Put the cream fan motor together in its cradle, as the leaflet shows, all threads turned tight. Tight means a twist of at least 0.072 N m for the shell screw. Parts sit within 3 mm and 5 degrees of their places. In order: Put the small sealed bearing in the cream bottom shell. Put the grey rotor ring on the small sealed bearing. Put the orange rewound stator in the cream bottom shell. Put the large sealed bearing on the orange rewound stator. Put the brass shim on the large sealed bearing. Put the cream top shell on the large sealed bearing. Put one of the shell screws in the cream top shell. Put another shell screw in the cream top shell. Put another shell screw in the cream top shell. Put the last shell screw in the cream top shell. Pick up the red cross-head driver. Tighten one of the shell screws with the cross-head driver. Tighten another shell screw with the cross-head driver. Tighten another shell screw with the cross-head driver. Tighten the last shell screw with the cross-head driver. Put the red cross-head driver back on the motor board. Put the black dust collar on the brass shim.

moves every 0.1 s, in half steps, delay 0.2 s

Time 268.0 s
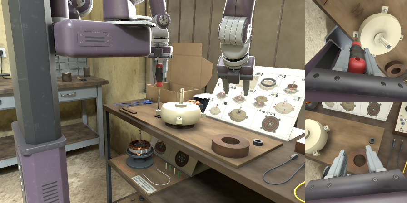C513 R565532426530577557588500453046e545419392 L507531493500600500596500471031e481409487

hold
L498498501
L497494499499492498500
L496492500499452498500
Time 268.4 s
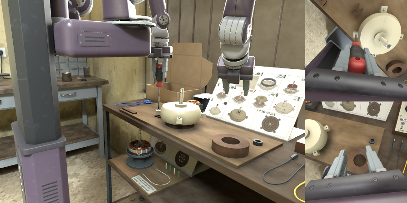C513 R565532426530577557588500453046e545419392 L507531493500600500595500470031e481409487

L496494500500408500500
L494498501500386500500
L493498500500382500500
L495498499500382500500
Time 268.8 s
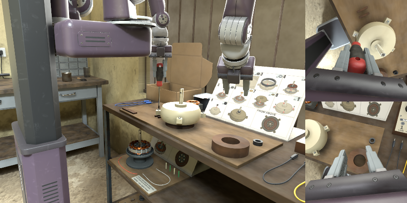C513 R565532426530577557588500453046e545419392 L507530493501600500600499504031e480408487

L495498499500380500500
L495498499500382500500
L495498499500382500500
L496500498500382500500
